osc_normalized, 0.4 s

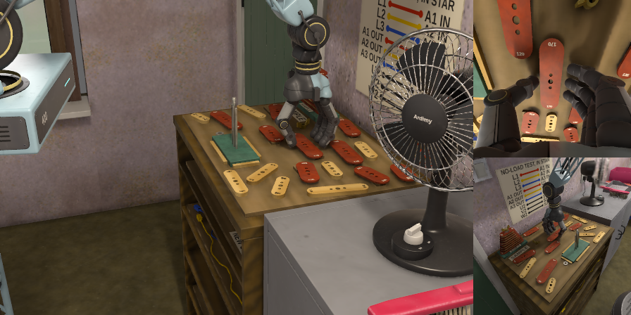R 711 366 43, 2 1 -100, 97 23 2, 50, tips 0 -38 176, 30 36 178, 0 35 178, -30 35 178. Camera 443 -1026 642, 6 90 -42, 100 -7 -1

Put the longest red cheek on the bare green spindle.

[0.001, -0.007, -0.042, -0.013, -0.004, 0.001, 0.34, 0.000, 0.000, 0.000, 0.000, 0.000, 0.000, 0.000, 0.000, 0.000, 0.000, 0.000, 0.000]
